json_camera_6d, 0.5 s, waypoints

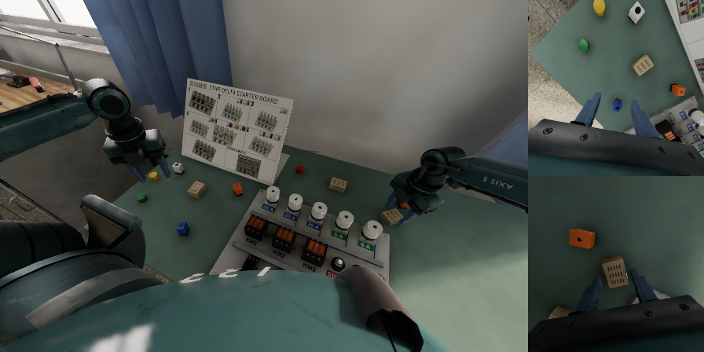R 402 108 590, 0 68 73, 27 71 -66, 50. L -292 -3 519, 2 68 74, 96 -21 17, 52. Base. Head 25 47. Camera 549, 0 -68 -73
{"right": {"position": [0.402, 0.108, 0.590], "rotation": [0.964, -0.196, 0.179, 0.265, 0.707, -0.656], "gripper": 0.050}, "left": {"position": [-0.292, -0.003, 0.519], "rotation": [-0.274, -0.706, 0.653, 0.962, -0.214, 0.173], "gripper": 0.052}, "base": [0.000, 0.000, 0.000], "head": [0.435, 0.820]}

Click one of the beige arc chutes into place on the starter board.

{"right": {"position": [0.402, 0.126, 0.609], "rotation": [0.962, -0.202, 0.183, 0.272, 0.706, -0.654], "gripper": 0.050}, "left": {"position": [-0.292, -0.003, 0.519], "rotation": [-0.274, -0.706, 0.653, 0.962, -0.214, 0.173], "gripper": 0.052}, "base": [0.000, 0.000, 0.000], "head": [0.435, 0.820]}
